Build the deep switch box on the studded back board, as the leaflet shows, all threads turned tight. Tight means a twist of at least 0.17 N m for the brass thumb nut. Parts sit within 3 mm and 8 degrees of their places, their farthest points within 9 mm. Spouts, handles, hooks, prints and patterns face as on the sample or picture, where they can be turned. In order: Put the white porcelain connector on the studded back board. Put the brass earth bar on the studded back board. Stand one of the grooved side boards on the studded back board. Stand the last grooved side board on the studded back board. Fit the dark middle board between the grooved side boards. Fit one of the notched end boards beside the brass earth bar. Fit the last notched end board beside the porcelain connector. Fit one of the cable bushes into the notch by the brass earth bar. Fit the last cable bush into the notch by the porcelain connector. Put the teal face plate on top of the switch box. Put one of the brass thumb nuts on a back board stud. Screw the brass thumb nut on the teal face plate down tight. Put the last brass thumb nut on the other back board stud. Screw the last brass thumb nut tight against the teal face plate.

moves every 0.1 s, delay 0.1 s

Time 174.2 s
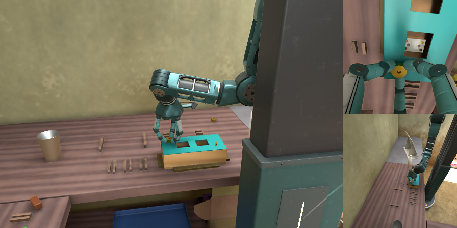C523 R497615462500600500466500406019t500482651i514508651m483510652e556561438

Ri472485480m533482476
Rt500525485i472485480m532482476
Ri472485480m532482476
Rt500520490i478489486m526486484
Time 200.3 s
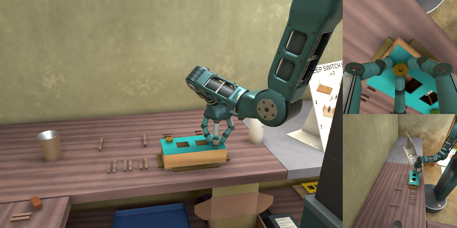C523 R537614456500600500405500470032t500475652i521512652m479512652e563560400

R500500500500491500500
R500500499500480500500
R500500498500469500500
R500500499500461500500
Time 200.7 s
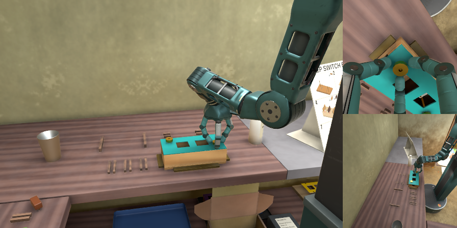C523 R537614456500600500412500452034t500474652i522513652m478512652e564560398

R501500500500457500500
R501500500500457500500
R500500499500458500500
R500500499500458500500
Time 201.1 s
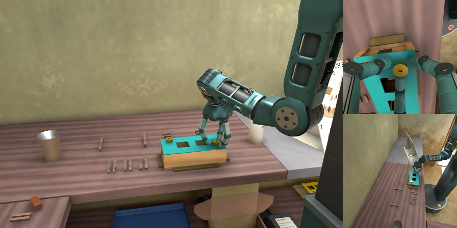C523 R537614456500600499457499410035t500474652i523513652m478512652e571561391

R500500500501457501500
R501500501501458501500t500502500i498499500m502499500
R501500501501465500500t500504500i496498500m504498500
R501501500500474500500t500504500
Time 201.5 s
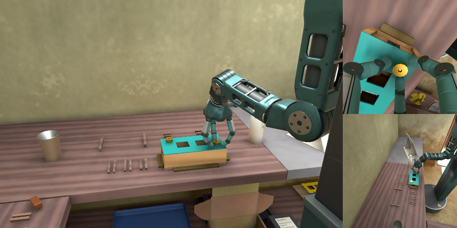C523 R537614456500600500516500401033t500475652i522513652m479512652e576561384

R500501500500486500500t500504500i496497500m504498500
R500500500500495500500t500504500i496498500m504498500
Rt500504500i496498500m504498500
R501501500500502500500t500504500i495497500m499500500
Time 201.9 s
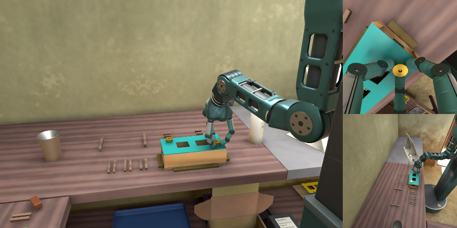C523 R537614456500600500533500406024t500480652i518510653m483510653e577561382

R501501500500510500500t500509496i488493493m513493493
R500501500500519500500t500518490i476486484m525486484
R500501500500531500500t500522487i472484480m530483479
R499500500500539500500t500517491i478487486m525486485
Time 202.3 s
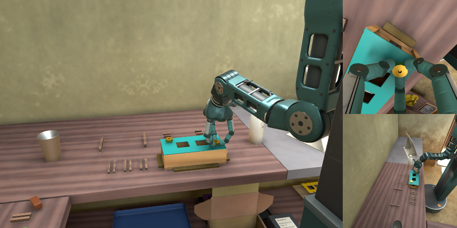C523 R538614456500600500515500401019t500482652i515509652m483510652e577561383

R499500500500543499500t500519490i475486483m528484482
R499500500500543500500t500521488i472484480m530482478
R499500501500544500500t500523486i470483477m533481475
R499500501500544500500
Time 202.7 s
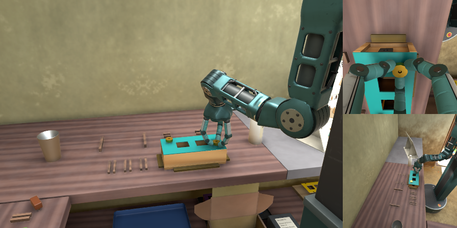C523 R538615455499600500456500410019t500483651i515509652m484509652e573561388

R499500501500544499500m532481476
R499500501500543499500i470483477
R499500502499537500500
R500500502499529500500
